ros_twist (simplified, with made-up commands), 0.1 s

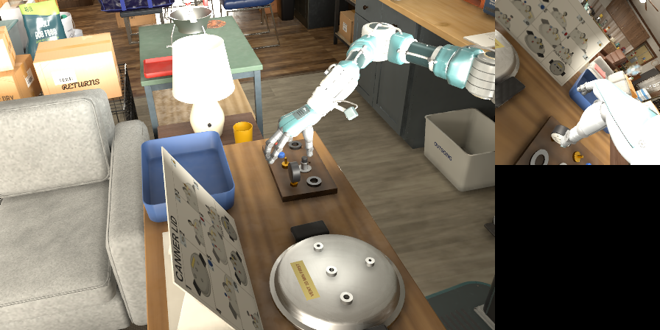R 573 -272 151, 17 -8 -98, 98 4 17, 96, tips 15 -12 123, 23 106 124, 6 106 125, -10 40 66, -22 39 60. Base. Camera 988 662 829, -25 -79 -57, -94 34 -6

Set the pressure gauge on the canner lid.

twist: {linear: {x: -0.072, y: -0.025, z: -0.048}, angular: {x: 0.26, y: 0.36, z: -0.45}}
gripper: {position: 0.096}
thumb: {thumb_x: 0.000, thumb_y: 0.000, thumb_z: 0.000}
index: {index_x: 0.000, index_y: 0.000, index_z: 0.000}
middle: {middle_x: 0.000, middle_y: 0.000, middle_z: 0.000}
ring: {ring_x: 0.000, ring_y: 0.000, ring_z: 0.000}
little: {little_x: 0.000, little_y: 0.000, little_z: 0.000}
cmd_vel: {linear: {x: 0.000, y: 0.000}, angular: {z: 0.00}}
